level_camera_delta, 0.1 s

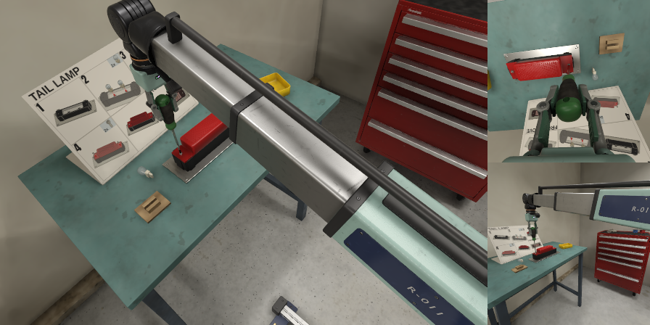R -227 510 585, 0 100 0, -72 0 -69, 32. Base. Camera 733, -5 78 62, 100 7 0

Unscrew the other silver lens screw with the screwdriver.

R500500500500569500486 B500500500
